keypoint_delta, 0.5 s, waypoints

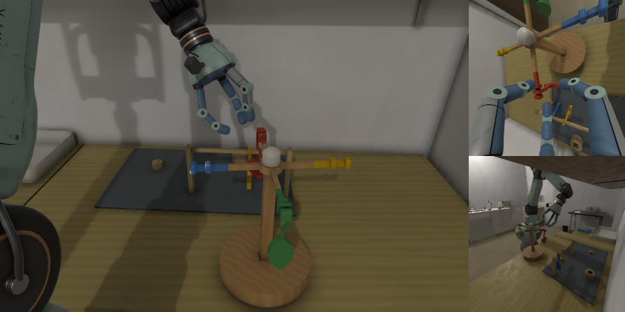R 7 256 589, 47 82 -33, -62 57 53, 44, tips 0 -30 147, 26 15 147, -26 15 146. Base. Camera 550, 0 50 87, 100 0 0

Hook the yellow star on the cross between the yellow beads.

R480611617556474591534492534t500500500i500500500m500500500 B500500500
